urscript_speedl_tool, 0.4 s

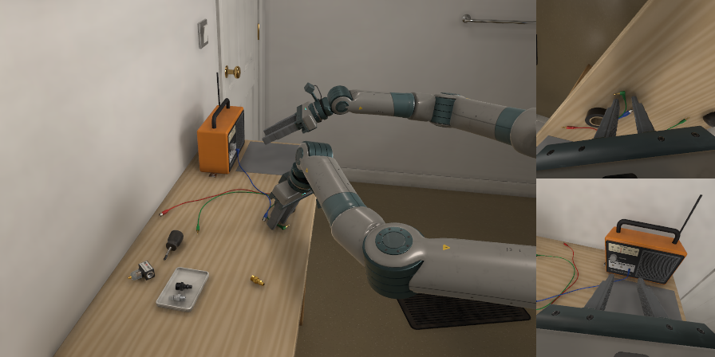R 3 588 1323, -86 50 6, 7 0 100, 54. L 30 682 975, -30 90 32, -73 0 -69, 29. Base. Camera 1559, 0 49 87, 100 -1 0

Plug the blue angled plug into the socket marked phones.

speedl(in_tool([0.000, 0.000, 0.000, 0.00, 0.00, 0.00]), a=5) # right
rq_move(148) # right
speedl(in_tool([-0.001, -0.002, -0.001, 0.00, 0.00, 0.00]), a=5) # left
rq_move(253) # left
set_base([0.000, 0.000, 0.000])
